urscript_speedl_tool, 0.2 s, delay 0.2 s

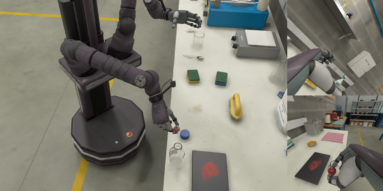R 135 1014 803, 56 82 -9, -16 0 -99, 11, tips 16 22 139, 15 60 141, 7 35 72, -9 34 63, -22 33 56. L 208 783 1277, 20 -3 -98, -98 9 -20, 114, tips 15 24 137, 21 -109 141, 4 -109 141, -13 -110 136, -28 -111 118. Camera 1209, -1 71 70, 100 1 0

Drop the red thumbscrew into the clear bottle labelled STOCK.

speedl(in_tool([-0.028, 0.052, 0.002, 0.00, 0.00, 0.00]), a=5) # right
rq_move(255) # right
set_thumb([0.000, 0.000, 0.000]) # right
set_index([0.000, 0.000, 0.000]) # right
set_middle([0.000, 0.000, 0.000]) # right
set_ring([0.000, 0.000, 0.000]) # right
set_little([0.000, 0.000, 0.000]) # right
speedl(in_tool([0.000, 0.000, 0.000, 0.00, 0.00, 0.00]), a=5) # left
rq_move(0) # left
set_thumb([0.000, 0.000, 0.000]) # left
set_index([0.000, 0.000, 0.000]) # left
set_middle([0.000, 0.000, 0.000]) # left
set_ring([0.000, 0.000, 0.000]) # left
set_little([0.000, 0.000, 0.000]) # left
